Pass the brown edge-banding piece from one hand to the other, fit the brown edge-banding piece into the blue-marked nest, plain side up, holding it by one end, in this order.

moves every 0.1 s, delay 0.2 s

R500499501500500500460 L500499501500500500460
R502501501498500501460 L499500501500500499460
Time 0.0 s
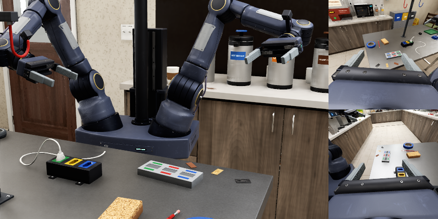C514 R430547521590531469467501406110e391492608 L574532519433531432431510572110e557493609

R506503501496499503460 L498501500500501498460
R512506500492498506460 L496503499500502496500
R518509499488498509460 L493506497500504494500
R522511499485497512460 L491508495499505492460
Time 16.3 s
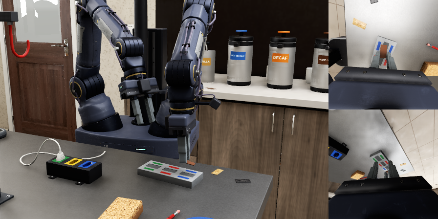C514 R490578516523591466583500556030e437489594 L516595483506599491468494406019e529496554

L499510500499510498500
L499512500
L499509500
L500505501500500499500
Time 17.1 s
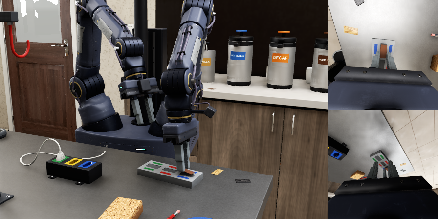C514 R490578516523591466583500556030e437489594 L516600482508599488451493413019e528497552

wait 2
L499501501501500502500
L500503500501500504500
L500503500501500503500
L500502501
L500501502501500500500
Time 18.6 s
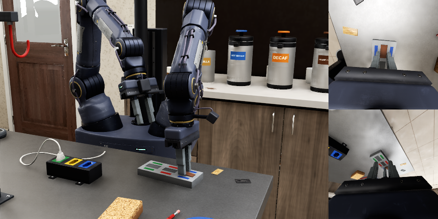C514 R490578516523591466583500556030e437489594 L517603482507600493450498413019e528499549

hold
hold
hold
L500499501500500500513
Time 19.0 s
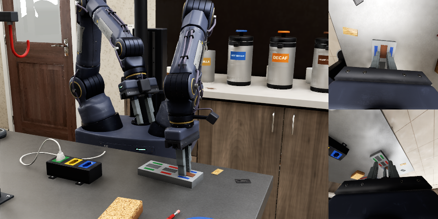C514 R490578516523591466583500556030e437489594 L517603482507600494450498413019e528499548

hold
hold
hold
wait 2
L499497501
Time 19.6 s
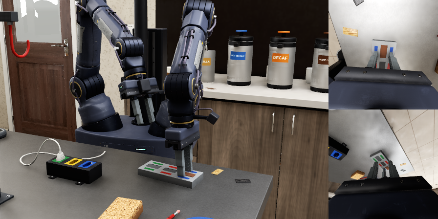C514 R490578516523591466583500556030e437489594 L517603482507600494450498413032e528499548

L499494501
L499486502e498496506
L499475502
L498466502
L498461502
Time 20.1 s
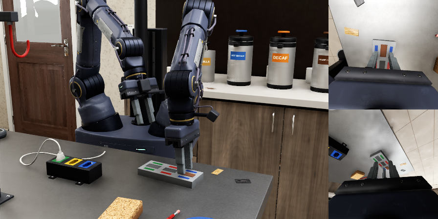C514 R490578516523591466583500556030e437489594 L517600482507600494450498413032e528498550

L498464502
L498474502
L499485502
hold
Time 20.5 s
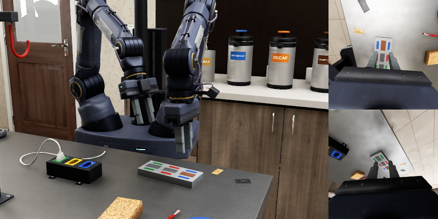C514 R490578516523591466583500556030e437489594 L516585483507600494450498413032e530495556

hold
hold
hold
hold
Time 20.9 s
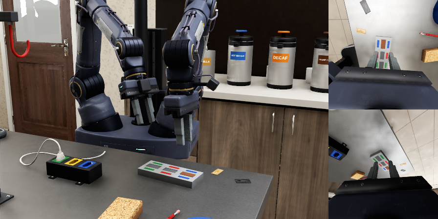C514 R490578516523591466583500556030e437489594 L516582483507600494450498413032e531494557

L499499501
hold
hold
hold
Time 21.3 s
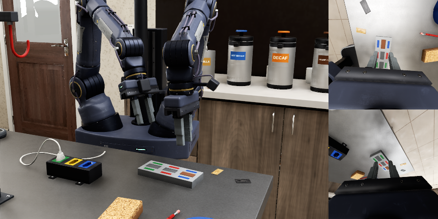C514 R490578516523591466583500556030e437489594 L516582483507600494450498413032e530494557

hold
hold
hold
hold
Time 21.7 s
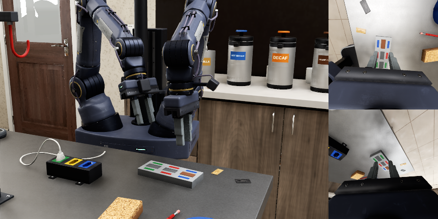C514 R490578516523591466583500556030e437489594 L516582483507600494450498413032e530494557

done
